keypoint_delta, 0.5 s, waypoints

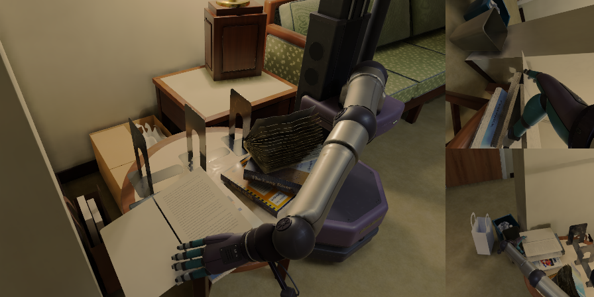R -13 652 433, -24 77 59, -92 1 -39, 96, tips 13 -31 114, 30 133 108, 4 133 118, -15 129 111, -33 114 95. Camera 725, 1 61 79, 100 -2 0

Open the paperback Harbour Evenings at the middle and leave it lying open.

R506513497481477525487481512t500500500i505499500m500500500r500500500l500501500
